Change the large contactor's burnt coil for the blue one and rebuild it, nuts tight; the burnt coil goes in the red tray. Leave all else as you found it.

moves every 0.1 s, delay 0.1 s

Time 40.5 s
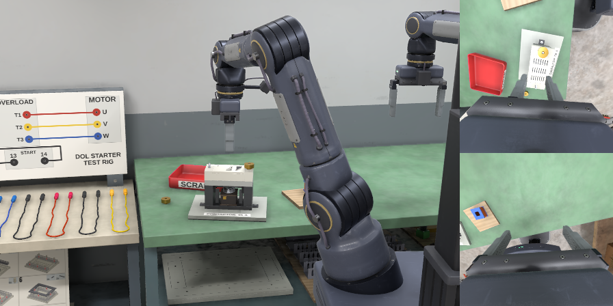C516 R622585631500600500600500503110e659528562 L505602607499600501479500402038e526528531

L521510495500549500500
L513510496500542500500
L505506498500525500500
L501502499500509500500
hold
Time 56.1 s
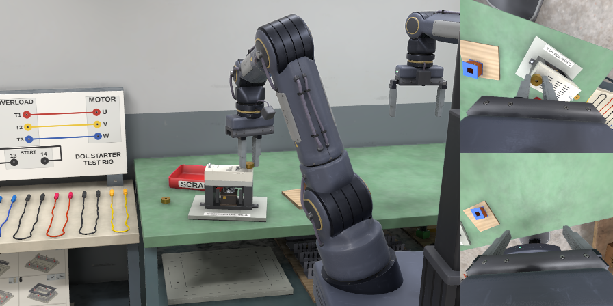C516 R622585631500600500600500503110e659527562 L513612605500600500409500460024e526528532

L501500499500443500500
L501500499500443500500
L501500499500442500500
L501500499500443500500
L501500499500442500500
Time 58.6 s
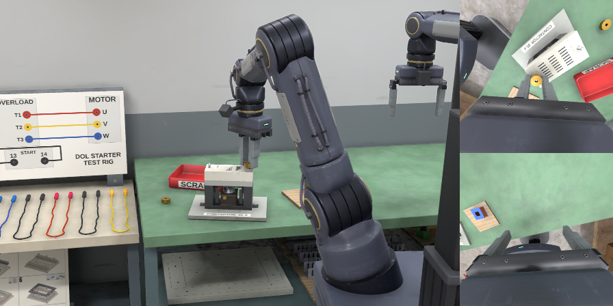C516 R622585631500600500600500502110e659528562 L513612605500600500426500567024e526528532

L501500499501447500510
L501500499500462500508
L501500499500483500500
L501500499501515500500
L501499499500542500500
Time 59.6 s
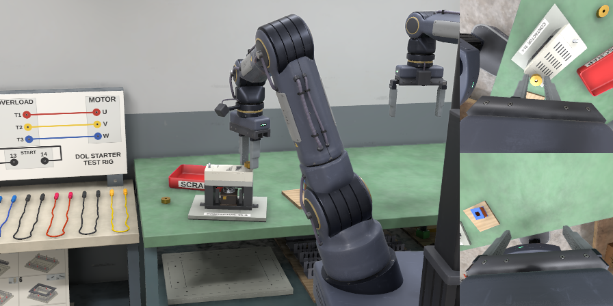C516 R622585631500600500600500502110e659528562 L513612605500600500453500588032e526528532

L501499499501558500500
L501499499500557501500
L501499499500557501500
L501500499500557500500
L500499499500556500500
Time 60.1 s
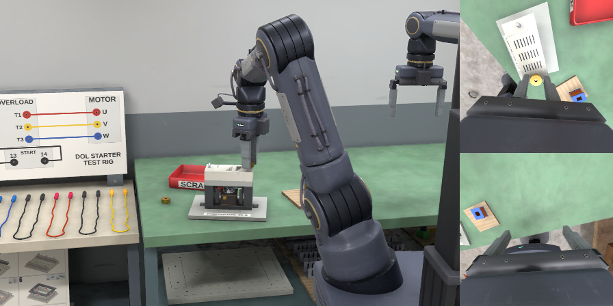C516 R622585631500600500600500503110e659527562 L513612605500600500552500585032e526528532

L500499499500557500500
L500499499500558500500
L501500499500556500500
L501499499500557500500
L501499499500557501500
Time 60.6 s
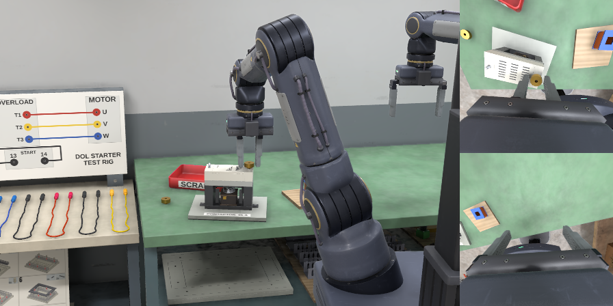C516 R622585631500600500600500503110e659528562 L513612605500600500600500499032e526528532

L500499499500556501500
L501499499500558500500
L501499499500557500500
L501500499500557500500
L500500499500557500500
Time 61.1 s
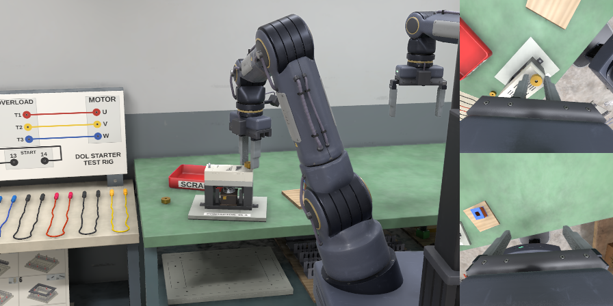C516 R622585631500600500600500503110e659528562 L513612605500600500552500414032e526528532

L500499499500558500500
L501499499501556500500
L501499499501557500500
L501499499500557500500
L500499499500556501500
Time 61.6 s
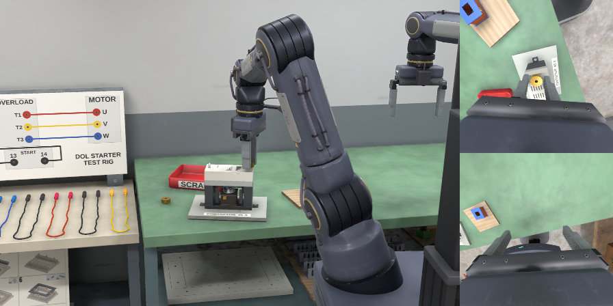C516 R622585631500600500600500503110e659528562 L513612605500600500452500412032e526528532

L500499499500553500469
L501499499500538500500
L501499499500520500500
L501500499500508500500
hold
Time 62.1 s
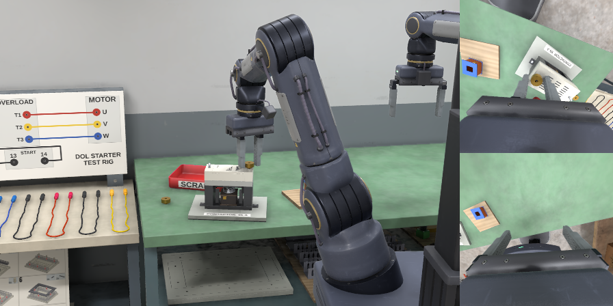C516 R622585631500600500600500503110e659527562 L513612605500600500408500461023e526528532

hold
hold
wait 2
L501499499501477500500
L501499499501454500500
L501499499500445500500
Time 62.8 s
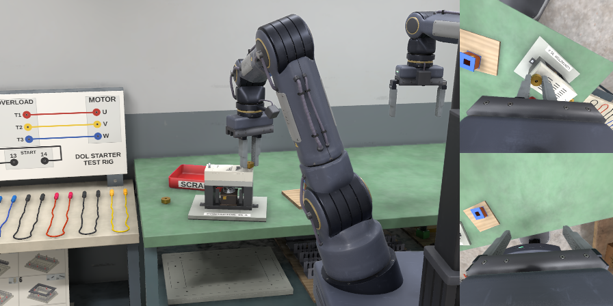C516 R622585631500600500600500503110e659528562 L513612605500600500424500435022e526528532

L501499499500443500500
L501499499501444500500
L501499499500443500500
L501499499500442500500
L501499499500444500500
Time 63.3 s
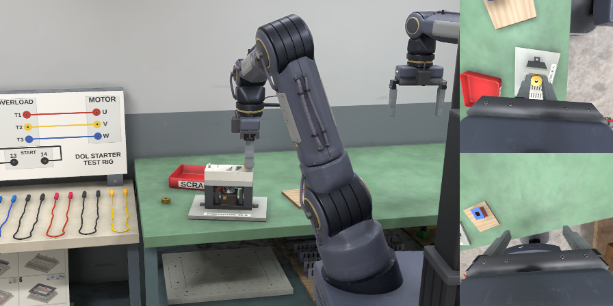C516 R622585631500600500600500502110e659528562 L513612605500600500507500400022e526528532

L501499499500443500500
L501499499500443500500
L501499499500443500500
L501499499500443500500
L501499499500443500500
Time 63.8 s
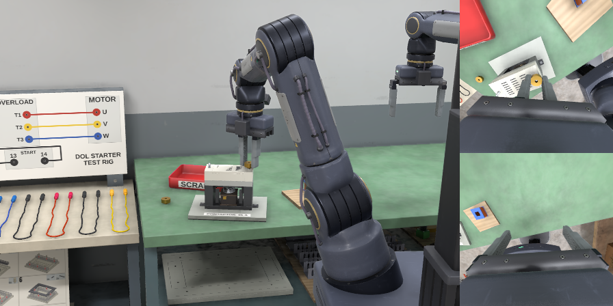C516 R622585631500600500600500503110e659527562 L513612605500600500589500454022e526528532

L501499499500443500500
L501499499500443500500
L501499499500443500500
L501499499500444500500
L501499499500443500500
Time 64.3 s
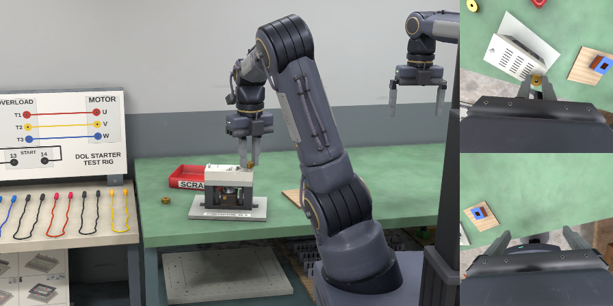C516 R622585631500600500600500503110e659527562 L513612605500600500580500560022e526528532

L501499499500443500500
L501499499500444500500
L501499499500444500500
L501499499500442500500
L501499499500442500500
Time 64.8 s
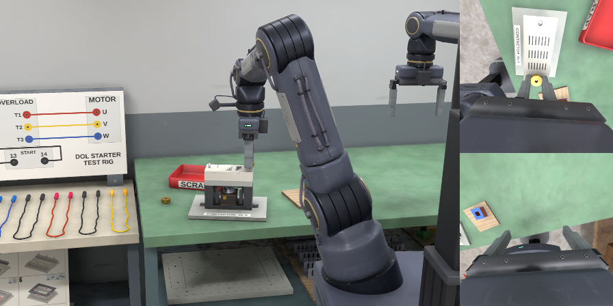C516 R622585631500600500600500503110e659528562 L513612605500600500500500600022e526528532

L501499499500443500500
L501499499500443500500
L501499499500443500500
L501499499500443500500
L501499499500446500510
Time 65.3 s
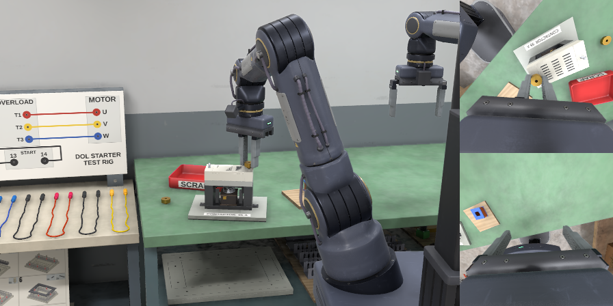C516 R622585631500600500600500503110e659528562 L513612605500600500414500551022e526528532

L501499499500462500500
hold
L501500499500515500500
L501500499500542500500
L501499499500554500500
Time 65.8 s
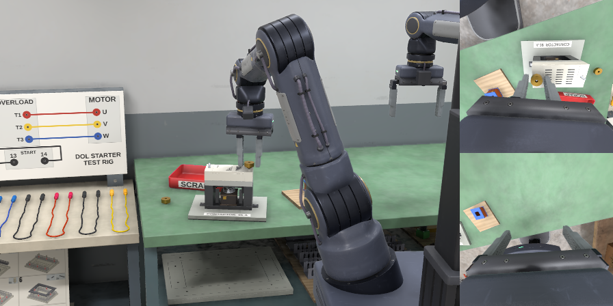C516 R622585631500600500600500502110e659528562 L513612605500600500407500536032e526528532

L500499499501557500500
L500499499501557500500
L501499499500558500500
L501499500500557500500
L500499500500557500500
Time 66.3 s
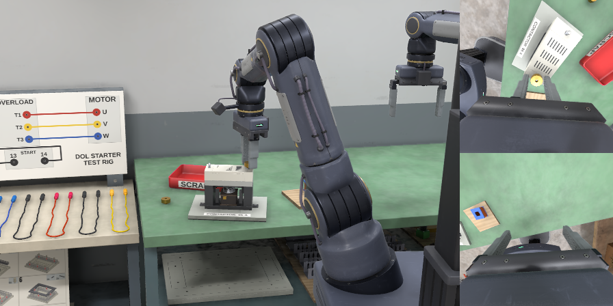C516 R622585631500600500600500503110e659527562 L513612605500600500473500596032e526528531

L500499499500557500500
L501499499500557501500
L501500499500557501500
L501500499500557500500
L500499499500556500500
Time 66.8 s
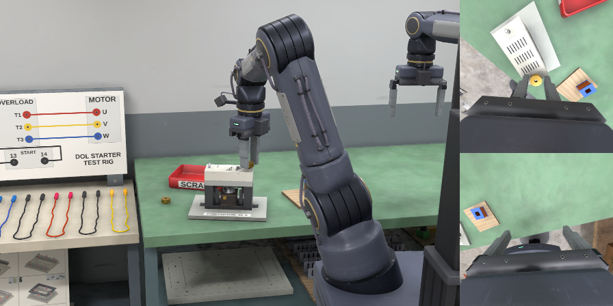C516 R622585631500600500600500503110e659528562 L513612605500600500568500573032e526528532

L500499499500557500500
L501499499500556500500
L501499499500556500500
L501499499500557500500
L500499499500558500500
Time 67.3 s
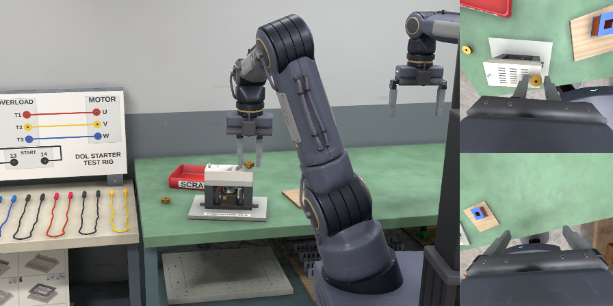C516 R622585631500600500600500503110e659528562 L513612605500600500595500470032e526528532

L500499499500558500500
L501500499500558501500
L501500499501557501500
L501499499501557500500
L500499499500556500500
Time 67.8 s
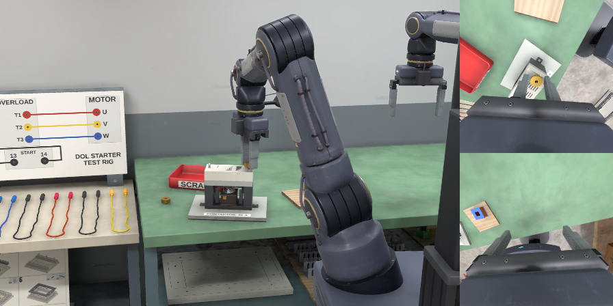C516 R622585631500600500600500502110e659528562 L513612605500600500523500403032e526528532

L501499499500557500500
L501499499500557500500
L501499499500556500500
L500499499500558501500
L500499499500554500468
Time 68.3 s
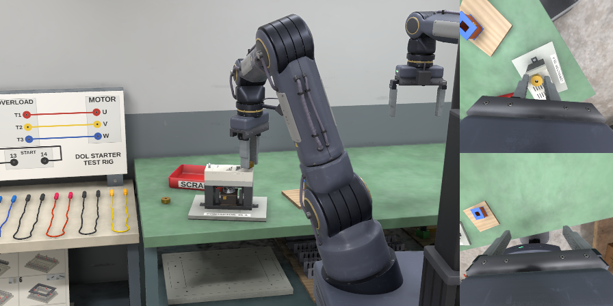C516 R622585631500600500600500503110e659528562 L513612605500600500436500423032e526528532

L501499499500538500500
L501499499501520500500
L501499499501508500500
hold
L501499499500500500500
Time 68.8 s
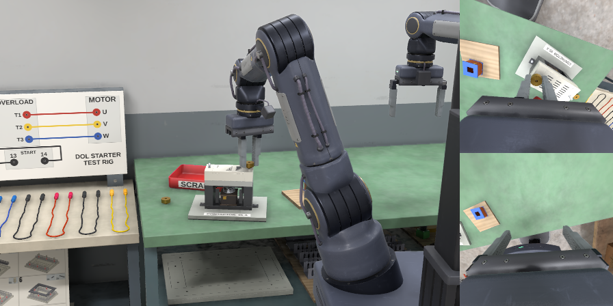C516 R622585631500600500600500503110e659528562 L513612605500600500408500462023e526528532

hold
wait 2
L501499499500478500500
L501499499500456500500
L501499499500447500500
L501499499500447500500
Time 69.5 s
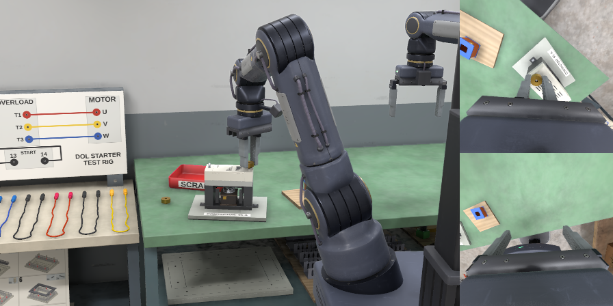C516 R622585631500600500600500503110e659527562 L513612605500600500437500422023e526528532

L501499499500446500500
L501499499500446500500
L501499499500446500500
L501499499500446500500
L501499499500446500500
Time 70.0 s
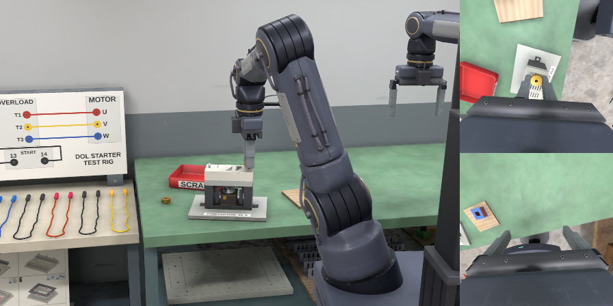C516 R622585631500600500600500503110e659528562 L513612605500600500520500402023e526528532

L501499499500445500500
L501499499500445500500
L501499499501445500500
L501499499501446500500
L501499500500446500500
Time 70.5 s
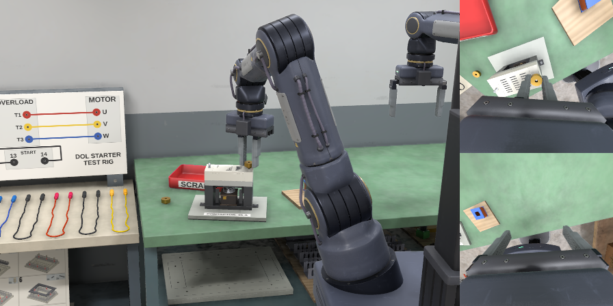C516 R622585631500600500600500503110e659528562 L513611605500600500593500463023e526528532

L501499500500447500500
L501499500501445500500
L501499500500445500500
L501499500500445500500
L501499499501447500500
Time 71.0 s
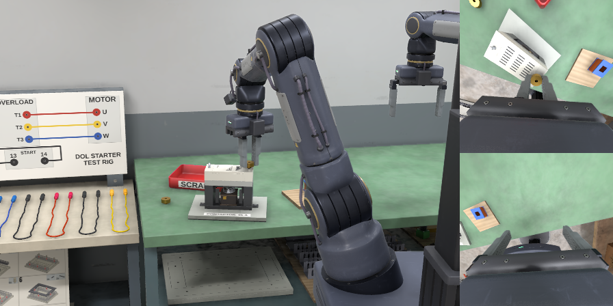C516 R622585631500600500600500503110e659528562 L513611605500600500576500564023e526528532

L501499499501447500500
L501499499500447500500
L501499499500446500500
L501499499500446500500
L501498499500445500500
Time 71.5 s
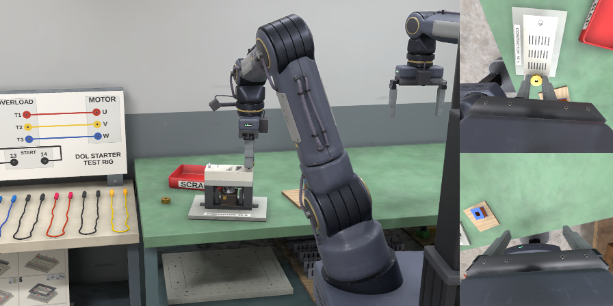C516 R622585631500600500600500502110e659528562 L513611605500600500500500600023e526528532

L501498499500446500500
L500498499500445500500
L500498499500446500500
L501498499500449500500
L501498499500467500500
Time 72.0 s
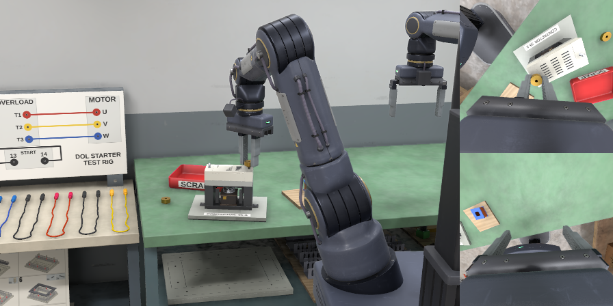C516 R622585631500600500600500502110e659527562 L513611605500600500417500556023e526528532

hold
hold
hold
L501493499
L502486499
L507483498501505501500
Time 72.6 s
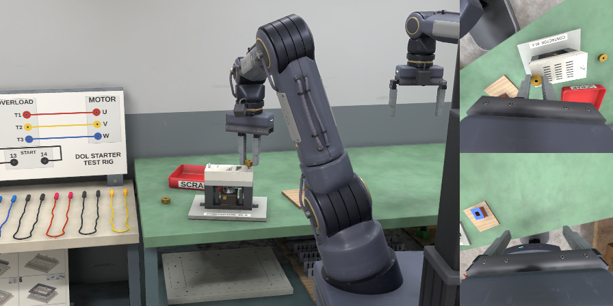C516 R622585631500600500600500502110e659528562 L513610605500600500408501539023e526528531

L514485497500510501500
L529495495500514500500
L542505494500515500500
L548514493500515500500
L549519493500513499500
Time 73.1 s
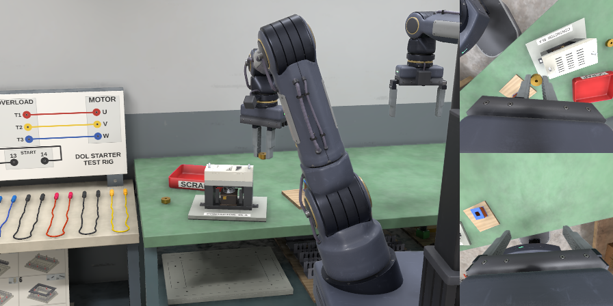C516 R622585631500600500600500503110e659528562 L526607603499600500418499557023e526528527

L550524493500512499500
L548527493500512500500
L545530493500512500500
L543532493500512499500
L538534494500512499500
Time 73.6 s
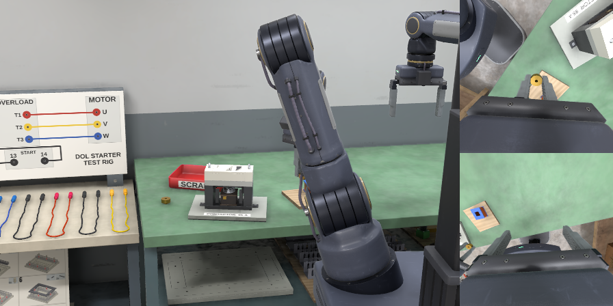C516 R622585631500600500600500502110e659528562 L549619600499600500431500573023e526528533

L532536495500513499500
L520529497501511500500
L509519498501507500500
L503510498500504500500
hold
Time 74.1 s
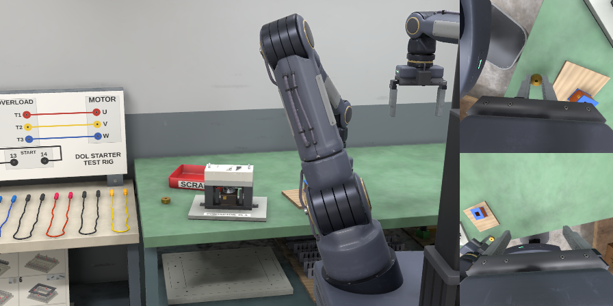C516 R622585631500600500600500502110e659527562 L563635599500600500447500585023e528529547

hold
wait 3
L499499500
hold
hold
L500500499
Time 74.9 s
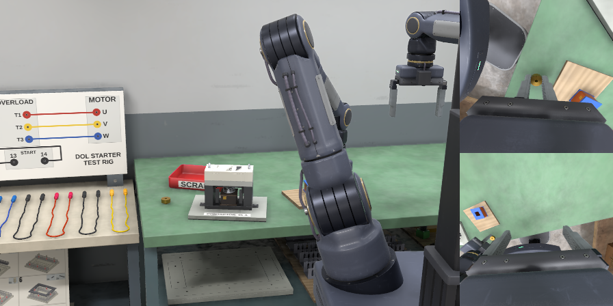C516 R622585631500600500600500503110e659527562 L562636599500600500448500585023e528529548

hold
L500501499
L501505499
L501510499e498503509
L500510499e497503509
L500507499500500500516
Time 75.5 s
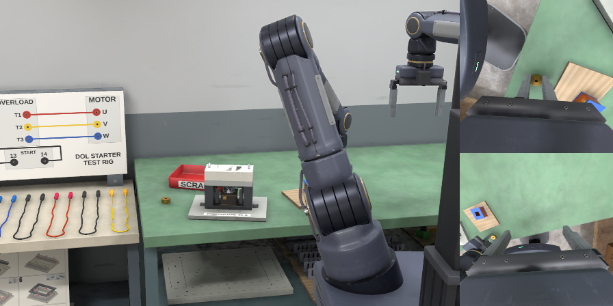C516 R622585631500600500600500502110e659528562 L562640599500600500448500585023e528530551

L501504499
hold
hold
hold
hold
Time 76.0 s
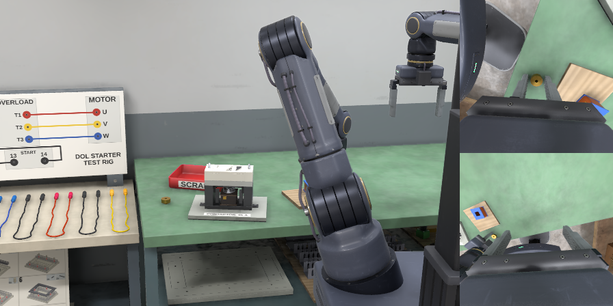C516 R622585631500600500600500503110e659528562 L562641599500600500448500585039e528530552

hold
hold
L500492500
L499484500501500500531
L496471500501504500500
L491460500500508500500
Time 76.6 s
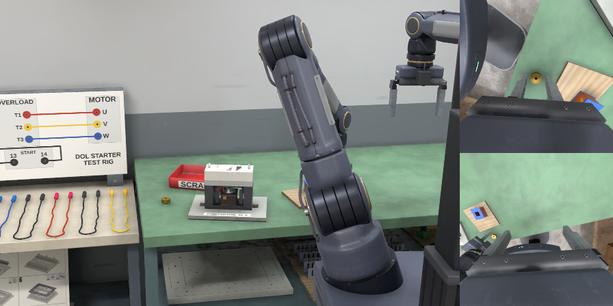C516 R622585631500600500600500503110e659528562 L562637599500600500448499586039e528529549

L481455501500510500500
L470457502500511500500
L461462504500511500500
L457468504499511500500
L453472505499510500500
